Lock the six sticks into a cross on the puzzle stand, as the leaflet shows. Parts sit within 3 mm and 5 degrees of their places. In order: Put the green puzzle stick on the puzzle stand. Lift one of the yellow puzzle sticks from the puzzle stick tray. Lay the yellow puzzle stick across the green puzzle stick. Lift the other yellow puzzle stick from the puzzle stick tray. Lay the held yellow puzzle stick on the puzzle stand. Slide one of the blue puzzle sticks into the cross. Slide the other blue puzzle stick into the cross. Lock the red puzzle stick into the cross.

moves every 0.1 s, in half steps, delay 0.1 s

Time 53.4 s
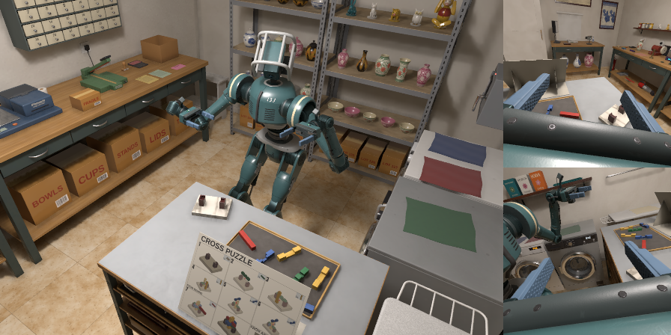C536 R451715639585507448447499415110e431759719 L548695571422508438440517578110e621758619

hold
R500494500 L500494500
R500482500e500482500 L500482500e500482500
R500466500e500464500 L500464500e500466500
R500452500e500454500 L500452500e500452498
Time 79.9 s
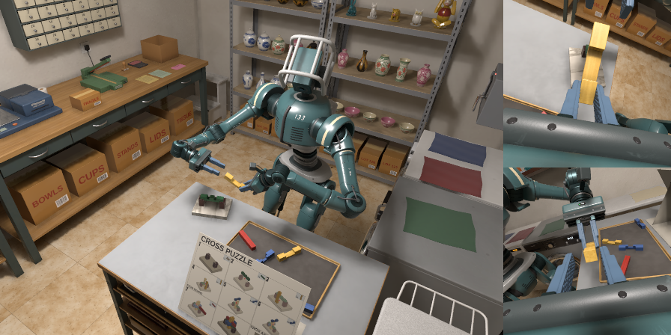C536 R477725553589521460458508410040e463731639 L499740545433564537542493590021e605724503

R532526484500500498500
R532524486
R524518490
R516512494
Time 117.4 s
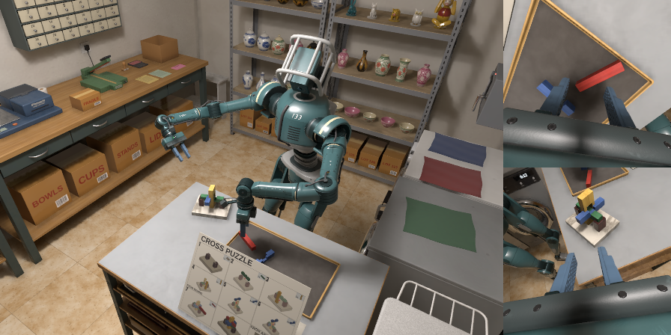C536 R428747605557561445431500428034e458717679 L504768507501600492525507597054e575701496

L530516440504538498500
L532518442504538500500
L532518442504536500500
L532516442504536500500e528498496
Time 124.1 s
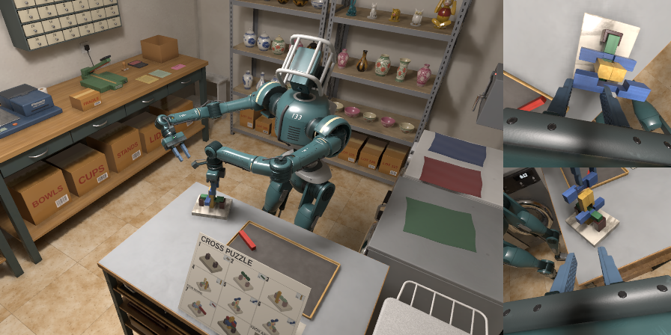C536 R428747605557561445431500428034e458717679 L469756557500600499518501598043e535697521

L500530500
L500536500
L498540500
L498540500
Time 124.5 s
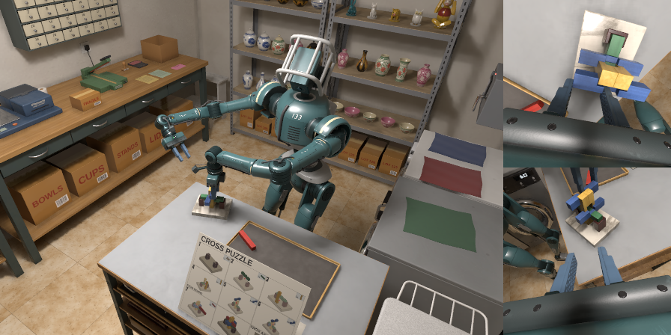C536 R428747605557561445431500428034e458717679 L469762557500600498517502598043e535700522

L498534500
L498524500
L500518498
L500516498
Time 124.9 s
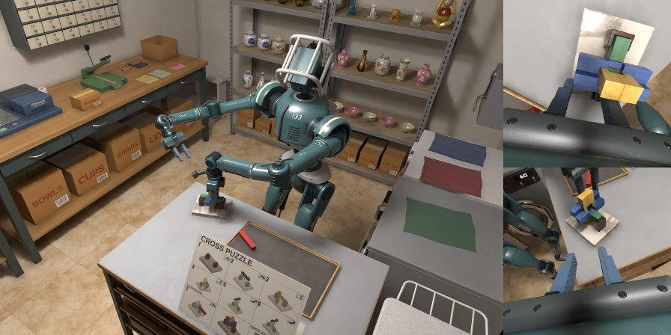C536 R428747605557561445431500428034e458717679 L468769557500600499518501598043e535703523

L500514498
L500514498
L500512498
L500508498
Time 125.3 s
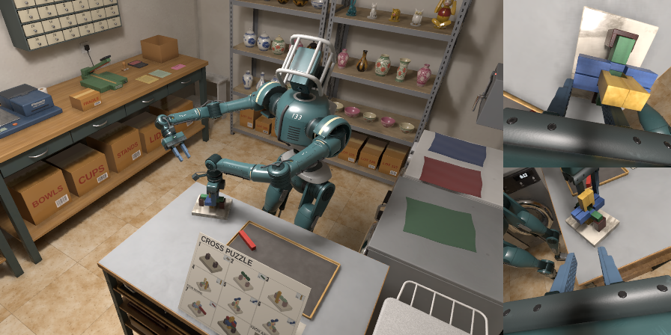C536 R428747605557561445431500428034e458717679 L468772557500600499518501598043e535705523

L500504498
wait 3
L500502498500500500510
L500502498500500500509
L500500500
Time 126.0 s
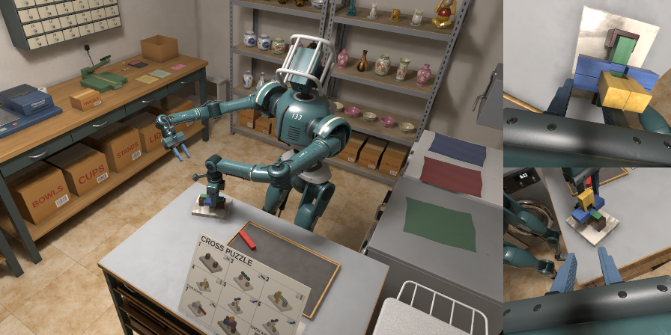C536 R428747605557561445431500428034e458717679 L468772556500600499518501598045e535705523

hold
hold
hold
L502492500
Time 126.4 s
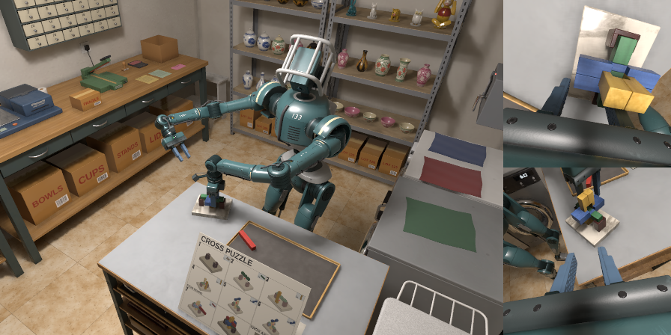C536 R428747605557561445431500428034e458717679 L468772556500600499518501598052e535705523

L506482500
L510468498
L516456496
L522456488500504502500
